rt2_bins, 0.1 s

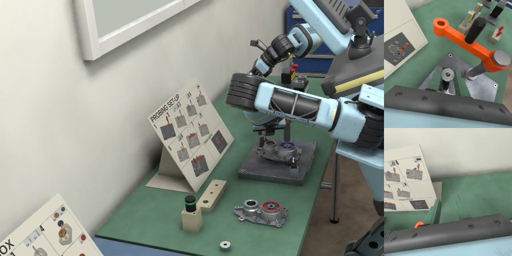R 551 -286 226, 73 10 -67, 14 -99 0, 33. L 424 -105 102, 30 -66 -69, -91 -41 0, 29. Base. Camera 2 1559 902, 36 -84 -41, -93 -36 -8

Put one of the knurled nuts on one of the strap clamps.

0 128 128 128 128 128 128 178 128 128 126 128 128 128 217 128 128 128
